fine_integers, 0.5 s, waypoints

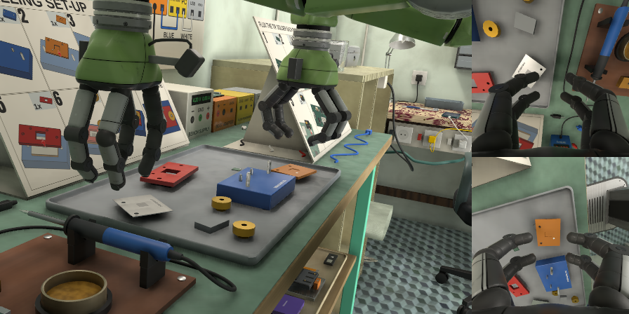R 432 -133 66, 0 0 -100, -97 23 0, 48, tips 18 -33 134, 18 31 132, -18 31 132, -18 -31 132. L 546 197 72, 0 1 -100, -9 100 1, 40, tips 18 30 146, 18 -26 146, -18 -26 146, -18 26 146. Base. Camera 232 619 222, 37 -90 -24, -91 -40 8
43220,-13310,6624,19519,-24579,-31,4820,1842,-3281,13416,1842,3139,13171,-1842,3139,13171,-1842,-3143,13170,54647,19679,7174,1362,-31368,-86,3997,1842,3032,14616,1842,-2564,14592,-1842,-2565,14592,-1842,2575,14592,0,0,0

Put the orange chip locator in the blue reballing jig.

43256,-13344,6609,19485,-24596,-38,5000,1842,-3300,13232,1842,3318,13193,-1842,3319,13194,-1842,-3322,13193,55091,14345,6702,-8341,-30272,74,4542,1842,3074,14647,1842,-3016,14650,-1842,-3018,14650,-1842,3016,14650,1,-1,-3
